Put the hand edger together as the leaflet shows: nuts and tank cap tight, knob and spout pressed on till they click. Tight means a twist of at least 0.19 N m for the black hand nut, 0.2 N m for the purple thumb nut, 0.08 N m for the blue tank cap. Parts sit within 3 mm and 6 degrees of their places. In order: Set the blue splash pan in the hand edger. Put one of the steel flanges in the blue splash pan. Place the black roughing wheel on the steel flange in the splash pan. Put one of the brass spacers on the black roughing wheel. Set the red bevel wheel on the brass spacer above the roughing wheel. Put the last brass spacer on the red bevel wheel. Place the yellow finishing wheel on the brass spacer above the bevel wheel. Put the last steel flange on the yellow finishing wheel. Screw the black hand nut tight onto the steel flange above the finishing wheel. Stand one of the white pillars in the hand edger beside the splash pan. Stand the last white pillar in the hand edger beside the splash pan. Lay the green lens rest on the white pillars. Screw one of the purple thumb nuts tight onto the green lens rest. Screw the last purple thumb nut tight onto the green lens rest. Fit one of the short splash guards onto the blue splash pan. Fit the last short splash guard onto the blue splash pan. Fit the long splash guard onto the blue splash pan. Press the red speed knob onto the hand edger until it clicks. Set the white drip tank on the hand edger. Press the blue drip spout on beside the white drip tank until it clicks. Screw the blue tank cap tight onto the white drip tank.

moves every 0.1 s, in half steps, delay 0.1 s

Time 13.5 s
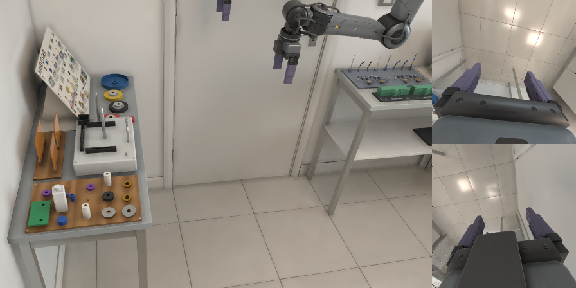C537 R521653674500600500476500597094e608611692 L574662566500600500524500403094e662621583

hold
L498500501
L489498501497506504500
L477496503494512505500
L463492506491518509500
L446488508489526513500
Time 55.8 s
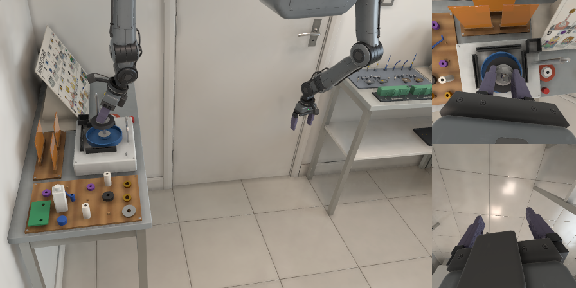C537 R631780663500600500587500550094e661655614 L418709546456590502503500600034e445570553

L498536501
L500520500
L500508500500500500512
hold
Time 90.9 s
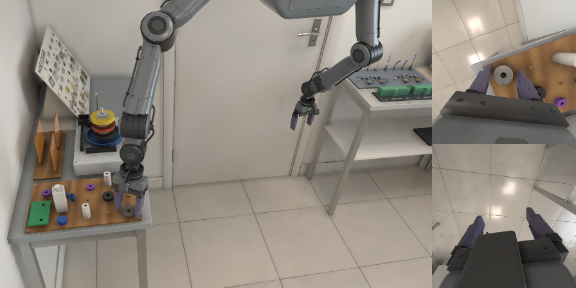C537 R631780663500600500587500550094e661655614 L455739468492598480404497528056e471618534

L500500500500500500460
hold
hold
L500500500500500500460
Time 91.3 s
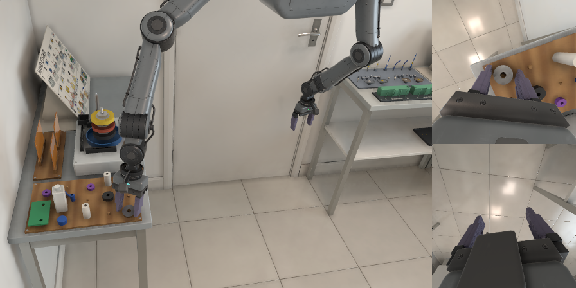C537 R631780663500600500587500550094e661655614 L455739468492598480404497528044e470618534

L500500500500500500490
L500500500500500500490
L500500500500500500490
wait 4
L497478504
L495454512
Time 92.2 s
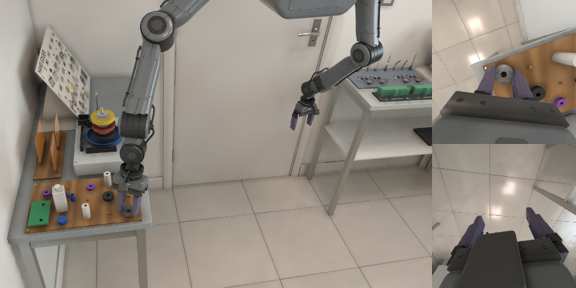C537 R631780663500600500587500550094e661655614 L455739468492598480404497528038e470618534

L479432534496500502500
L470422559494500501500
L463424580493500499500
L461430590493500499500
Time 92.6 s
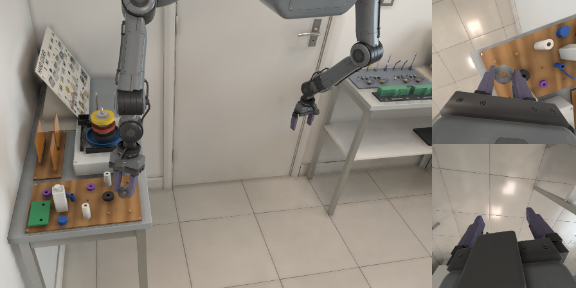C537 R631780663500600500587500550094e661655614 L450723477490597477404497528038e456602541

L460436596493500499500
L456442597493500499500
L453446599491500500500
L453448599492500502500
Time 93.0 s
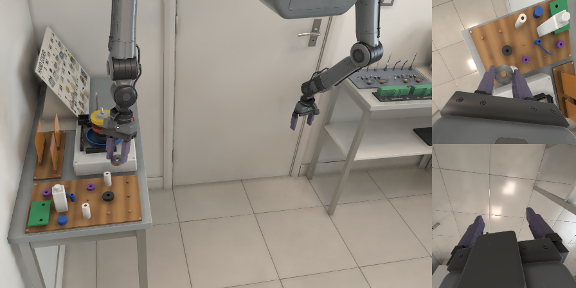C537 R631780663500600500587500550094e661655614 L441710499490595471404498528038e448575546

L454448601492500502500
L454450601491500500500
L454452601491500500500e509466495
L454456601490500503500
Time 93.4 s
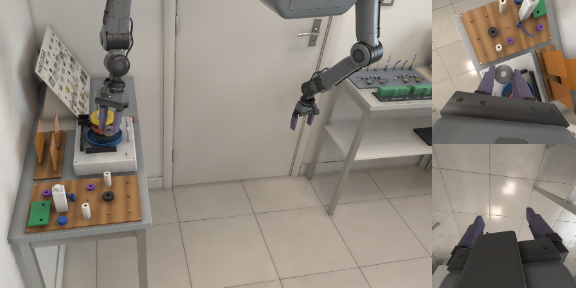C537 R631780663500600500587500550094e661655614 L430698521489593465404499529038e449559547

L455462596490500503500
L460470587491500500500
L471488565494500501500
L482506539
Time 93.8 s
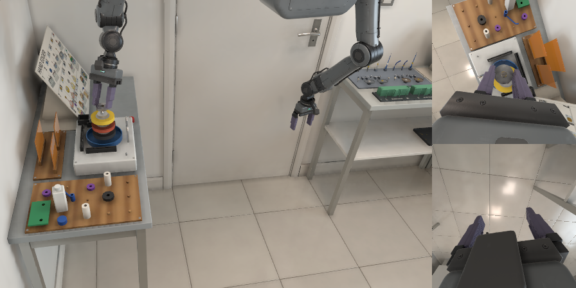C537 R631780663500600500587500550094e661655614 L421690542487590459404500529038e449558547

L493508517498500501500
L498504505
hold
hold
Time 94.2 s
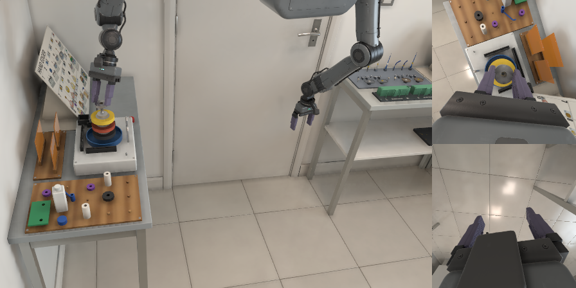C537 R631780663500600500587500550094e661655614 L419692545487590458404500529038e448562548

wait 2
L500508500
L500520500499500498500
L500524500
L500524500
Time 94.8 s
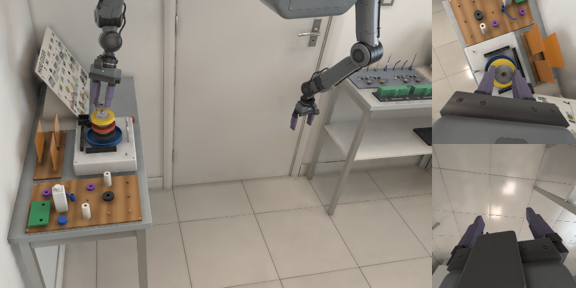C537 R631780663500600500587500550094e661655614 L419694545488590458404500529038e448564548

L500524500
L501522502
L500514500
L499508498500500500514
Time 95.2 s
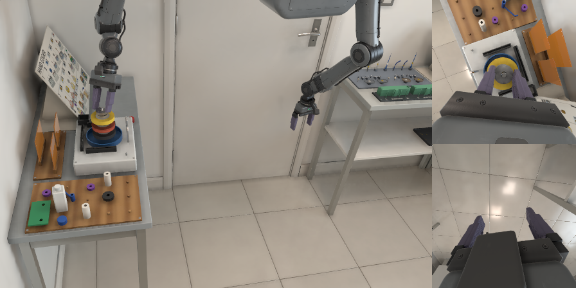C537 R631780663500600500587500550094e661655614 L419699545488590458404501529038e447569549

hold
hold
hold
hold
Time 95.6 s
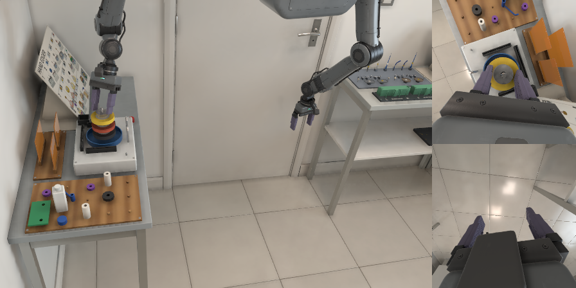C537 R631780663500600500587500550094e661655614 L419700545488590458404501529053e447570550

hold
L501480502
L501460502
L497452499
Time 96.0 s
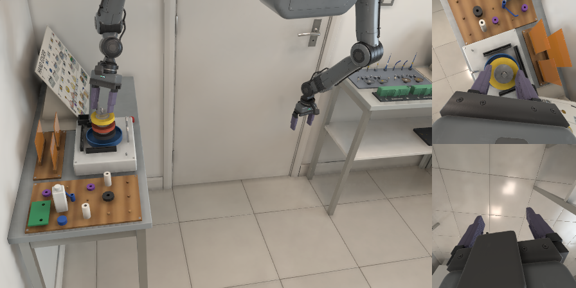C537 R631780663500600500587500550094e661655614 L420697545488590458404501529052e447568549

L500458500
L502476499
L500492500
hold
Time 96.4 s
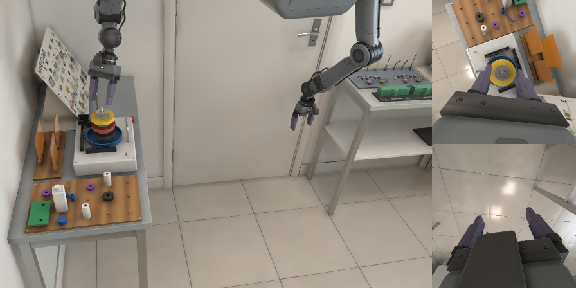C537 R631780663500600500587500550094e661655614 L419690545488590458404501529052e448561548

hold
B499500500
B493501500
B482503500
L502500495 B469506500
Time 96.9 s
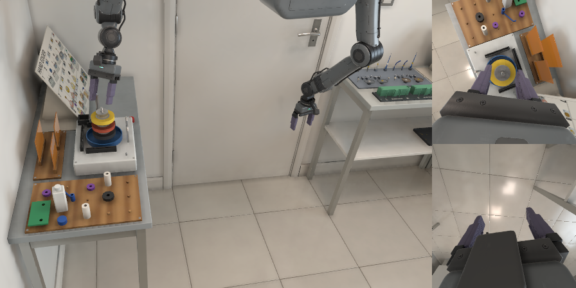C537 R631780663500600500587500550094e661655613 L420690545488590458404501529052e449561547

B457508500
B448510500
B443511500
B441511500
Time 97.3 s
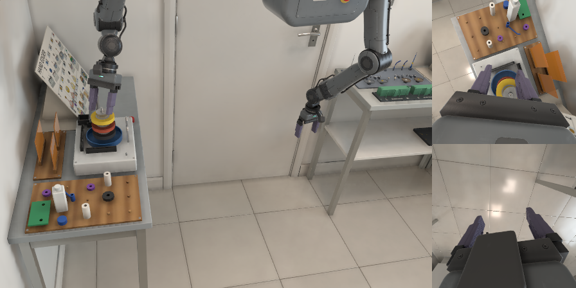C537 R635780645500600500587500550094e665655596 L424690527488590458404501529052e453561529

B442510500
B446510500
B452509500
B462507500
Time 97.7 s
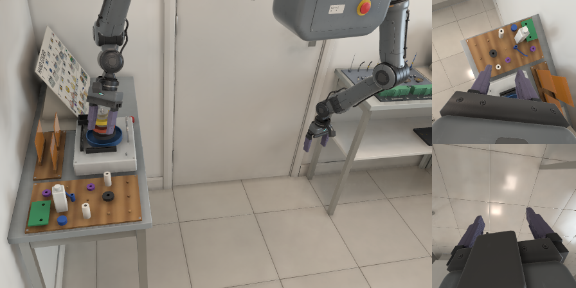C537 R641780619500600500587500550094e671655570 L430690501488590458404501529052e458561504

B473505500
B486503500
hold
hold
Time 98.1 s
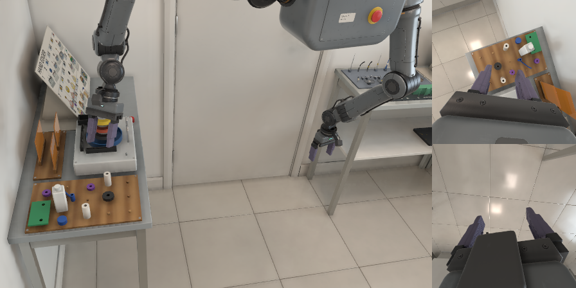C537 R644780605500600500587500550094e674655557 L433690487488590458404501529052e461561491

hold
hold
hold
hold
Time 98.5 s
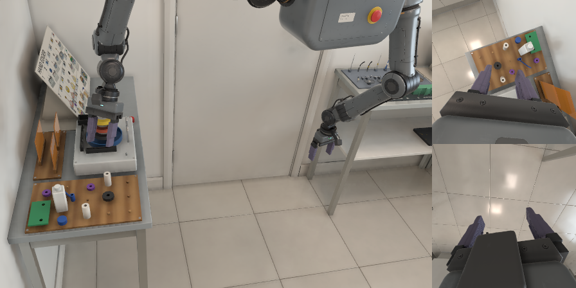C537 R643780607500600500587500550094e673655557 L432690488488590458404501529052e461561491

hold
L500494500
L502492499502498499500
L503510496508494498500
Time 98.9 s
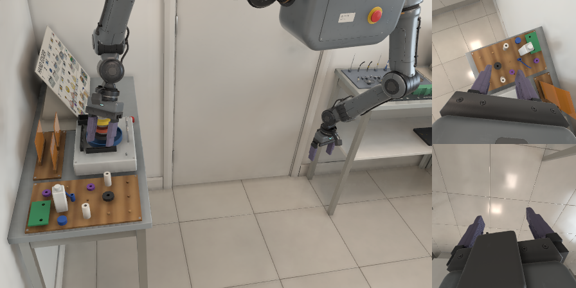C537 R643780606500600500587500550094e673655557 L432689488488590458404501529052e461560491

L503538494514490497497
L506570490522486495500
L508592489529482494500
L509602486529482496500
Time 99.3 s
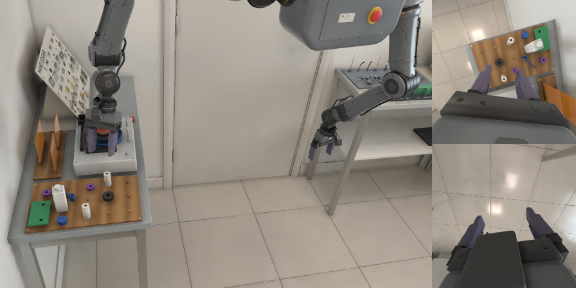C537 R643780606500600500587500550094e673655557 L433700487494595469402501520052e461563491

L507604487530482498500
L508602489530482498500
L506592490527482499500
L505570493521486500500
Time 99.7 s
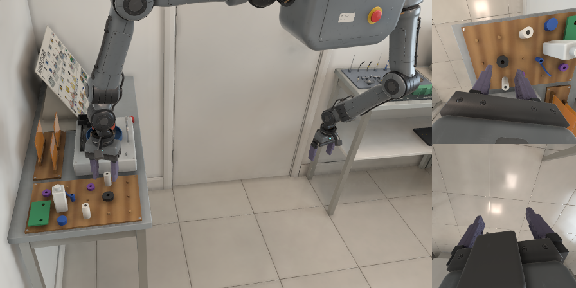C537 R643780606500600500587500550094e673655557 L435723484500600491400501506049e459579493

L504546495514492502500
L500522496507496501500
L499506498503498501500
hold
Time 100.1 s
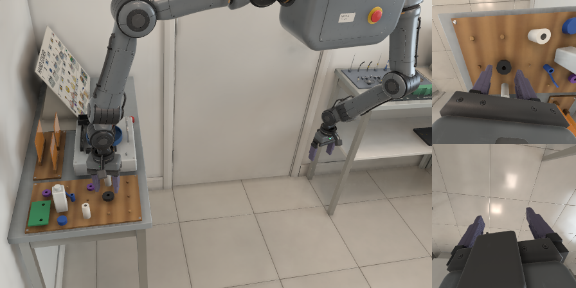C537 R644780606500600500587500550094e673655557 L436732483500600500400500500049e461590493

hold
L499514503500510500500
L499530503500518500500
L501540502500512500500
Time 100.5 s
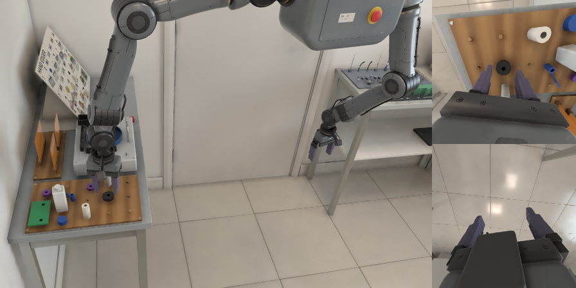C537 R643780606500600500587500550094e673655557 L435734483500600500400500505049e461592493

L502540499
L500524500
L500508500
hold
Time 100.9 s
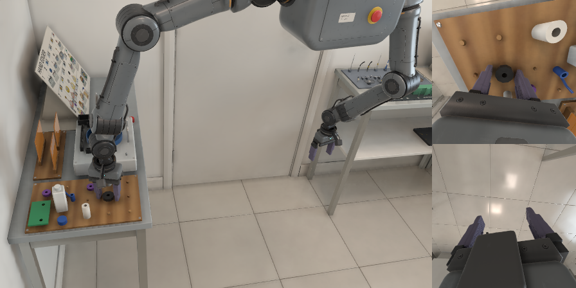C537 R644780606500600500587500550094e673655557 L436741483500600500400500508049e463600495

L500500500500500500460
L500500500500500500460
L500500500500500500460
hold
hold
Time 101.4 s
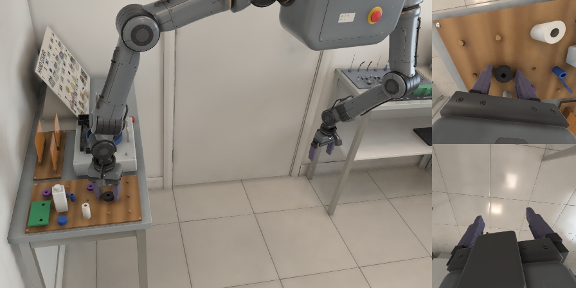C537 R643780606500600500587500550094e673655557 L436741483500600500400500508045e463600495

L500500500500500500463
hold
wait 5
L500480504500498500500
L498456513500490500500
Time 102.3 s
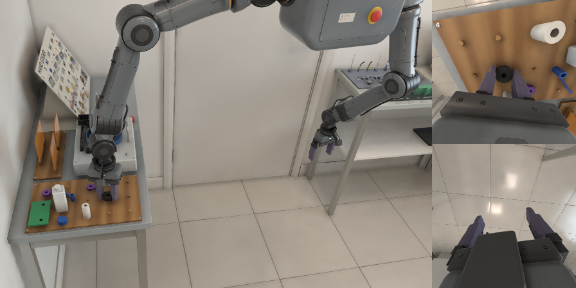C537 R643780606500600500587500550094e673655557 L436741483500600500400500508035e463600495

L489434535500472500500
L483422558500452500500
L479420576500436500500
L480424587500428500500
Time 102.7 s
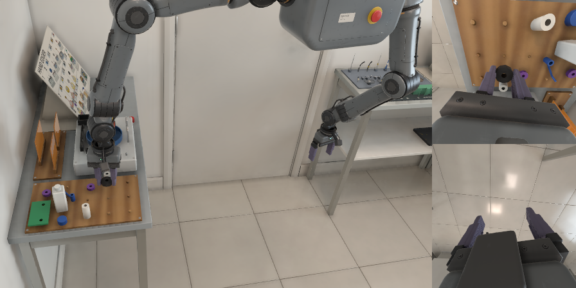C537 R643780606500600500587500550094e673655557 L434727491499600500401499487035e460586493

L478428591499424498500
L477430593501422497500
L478434595502420499500
L478436595500418500500
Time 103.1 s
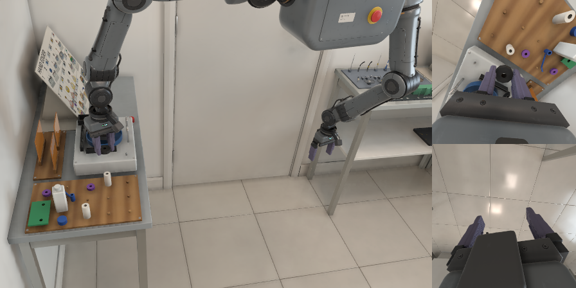C537 R643780606500600500587500550094e673655557 L429711511500600500425500434035e459574493

L476438596500418500500
L474440597500418500500
L477448593500422500500
L481462584500430500500
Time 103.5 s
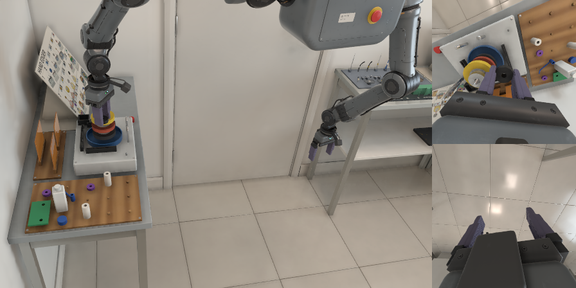C537 R643780606500600500587500550094e673655557 L423697532499600500478500402035e459573494

L486484559500450500500
L491502534500470500500
L496506514500486500500
hold
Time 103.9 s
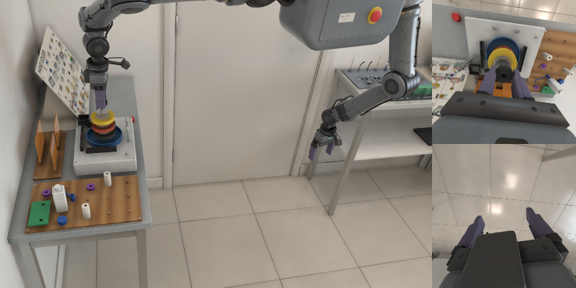C537 R643780606500600500587500550094e673655557 L420692546500600500518500402035e457579498

hold
L497508499
L496518500502500499500
L497520499
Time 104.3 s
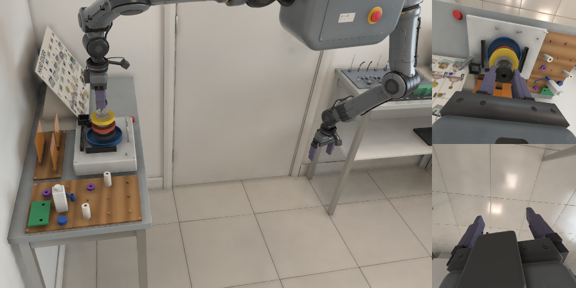C537 R643780606500600500587500550094e673655557 L420693546500600500519500402035e457580499

L499518498
L500514500
L500508500500508500500
L500504500500548500500
